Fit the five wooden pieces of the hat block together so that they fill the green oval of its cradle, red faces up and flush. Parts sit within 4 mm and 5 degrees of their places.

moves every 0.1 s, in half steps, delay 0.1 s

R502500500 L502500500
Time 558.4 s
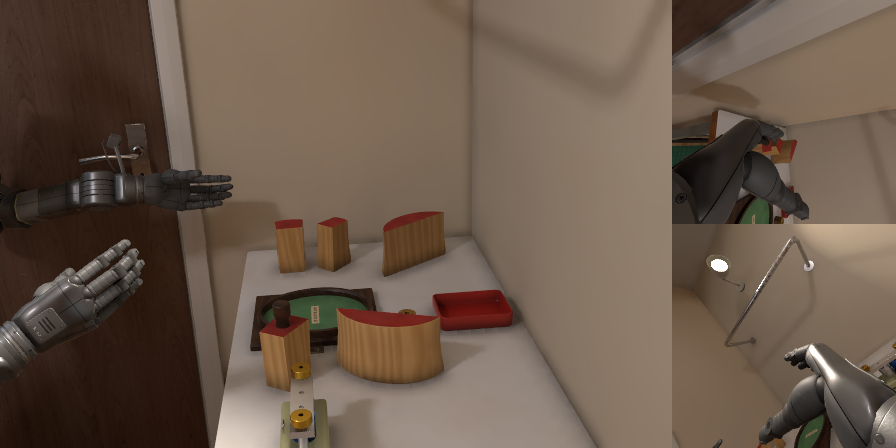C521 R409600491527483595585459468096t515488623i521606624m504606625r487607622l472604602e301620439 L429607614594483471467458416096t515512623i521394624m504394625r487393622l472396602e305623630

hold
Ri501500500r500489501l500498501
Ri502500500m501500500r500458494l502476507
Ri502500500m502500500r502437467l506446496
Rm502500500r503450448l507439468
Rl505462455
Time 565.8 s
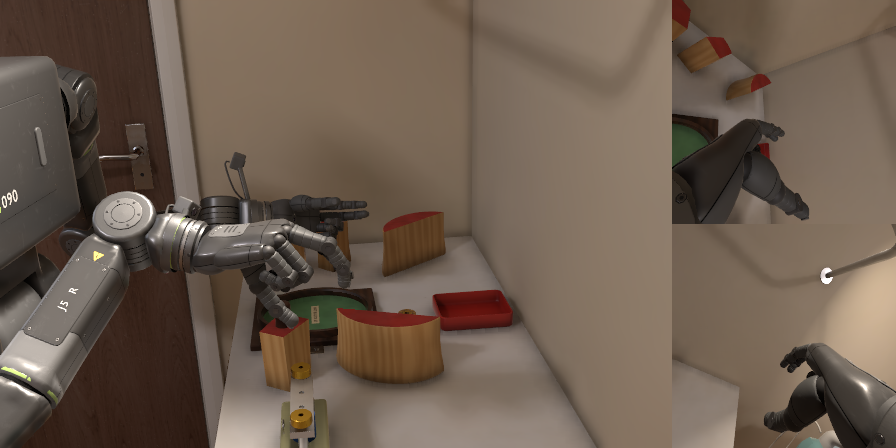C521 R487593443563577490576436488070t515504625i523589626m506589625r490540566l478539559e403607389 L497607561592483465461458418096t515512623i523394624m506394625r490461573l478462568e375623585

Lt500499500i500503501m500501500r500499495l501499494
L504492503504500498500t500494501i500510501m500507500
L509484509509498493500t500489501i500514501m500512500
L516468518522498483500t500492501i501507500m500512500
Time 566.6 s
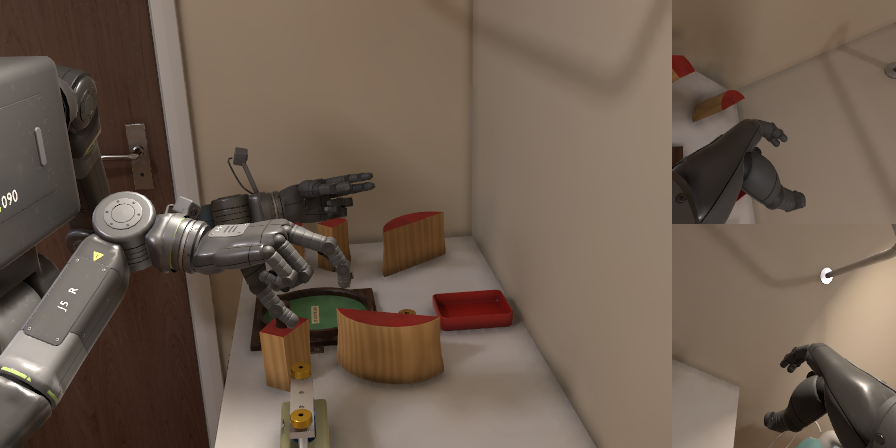C521 R487593443563577490576436488070t515504625i523589626m506589625r490540566l478539559e403607389 L503596567588475460457490410078t515500624i524408626m506406625r490460567l479461559e379623585

L528450513553504475500t500488500i499505500m500506499r500500498l500500499
L529462511554504481500t500504500i500497500m501499500r500500501l500500501
L531470508557504485500t500504500
L531480510557502491500r500500501
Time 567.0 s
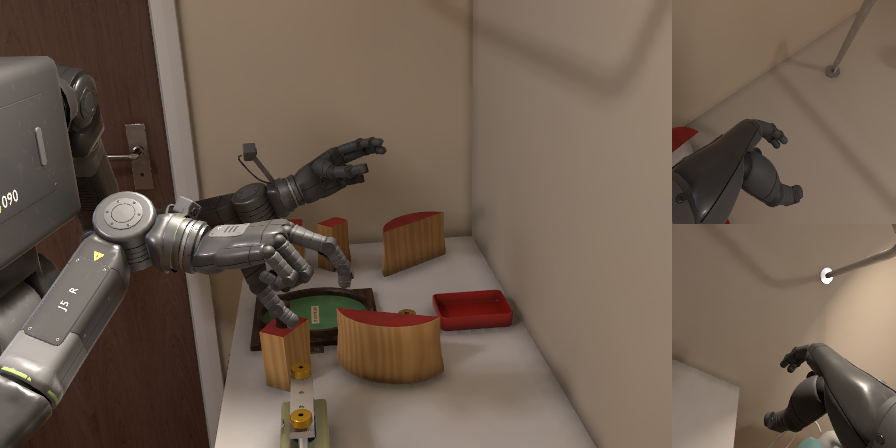C521 R487593443563577490576436488070t515504625i523589626m506589625r490540566l478539559e403607389 L509587569583480449456532416069t515494625i523410626m506410625r490460566l479461559e386621589

L534490514558502495500
L537498522559500501500
L538506532557496505500
L541512541558490509500
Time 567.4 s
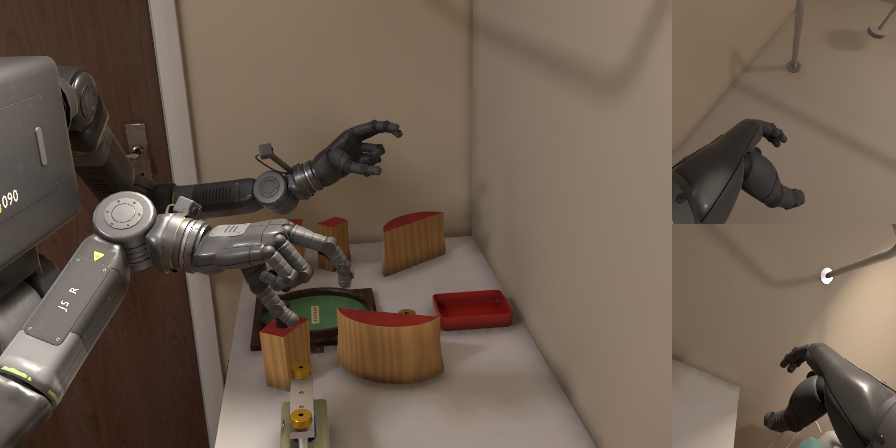C521 R487593443563577490576436488070t515504625i523589626m506589625r490540566l478539559e403607389 L517587573583502444456565438074t515498625i523408626m507408625r490460566l479461560e393609604

L543516553556486511500
L540516568554484516500
L538514580551480518500
L532510583544476515500
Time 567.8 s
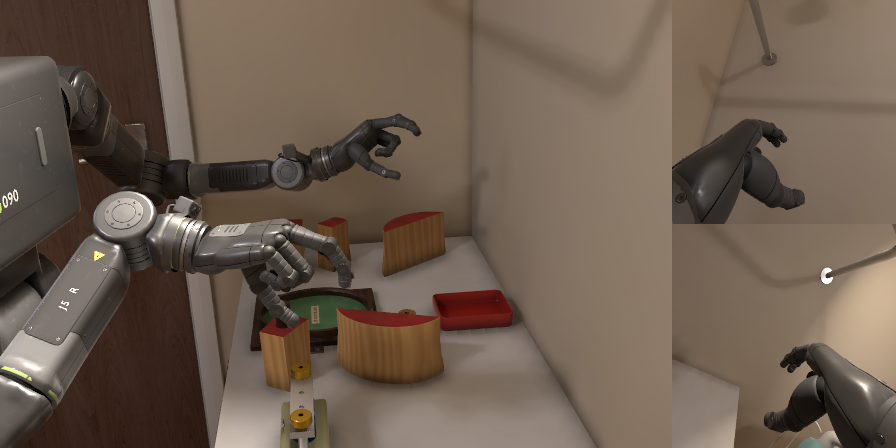C521 R487593443563577490576436488070t515504625i523589626m506589625r490540566l478539559e403607389 L525591584586527456455580461074t515498625i523408626m507408625r490460566l479461560e397603609

L526508577536476514500
L518504562527482511500
L512500547519486508500
L505498528510490503500
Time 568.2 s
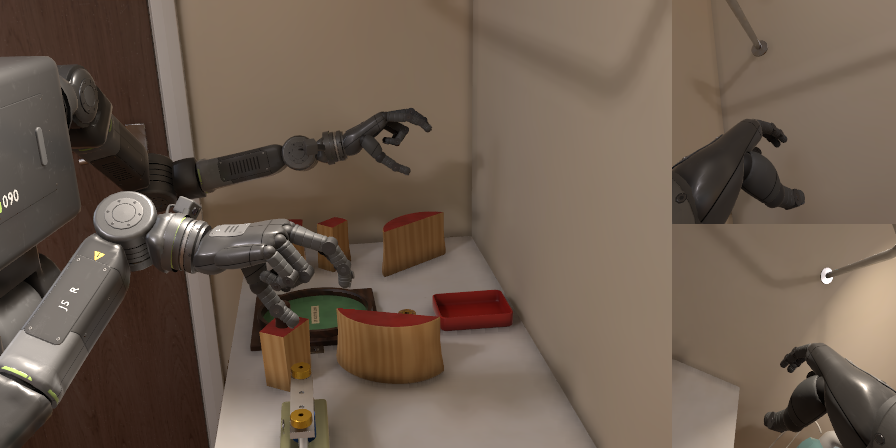C521 R488593443563577490576436488070t515504625i523589626m506589625r490540566l478539559e403607389 L531594603587546481451584477074t515498625i523408626m507408625r490460566l479461560e401606605

L501498512
L500496502502498500500
hold
L498498498500500500500
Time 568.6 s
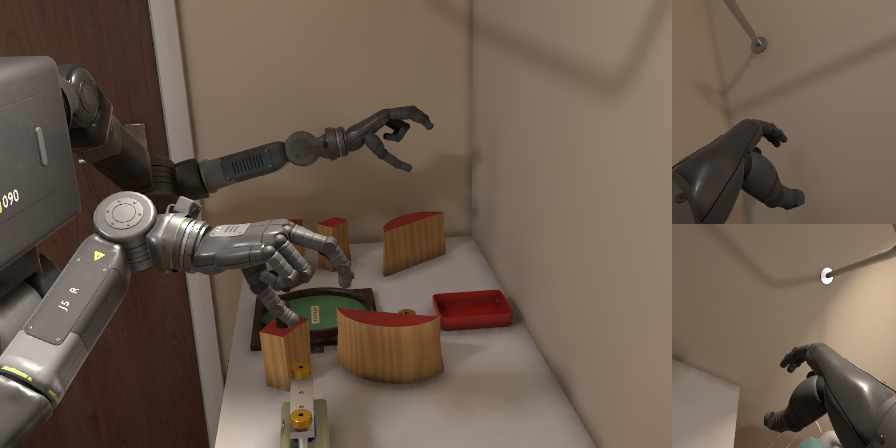C521 R487593443563577489576436488070t515504625i523589626m506589625r490540566l478539559e403607389 L532594606587547486451584478074t515498625i523408626m507408625r490460566l479461560e402607604

hold
hold
L496496497498498502500
L486500500495496507500e504544449
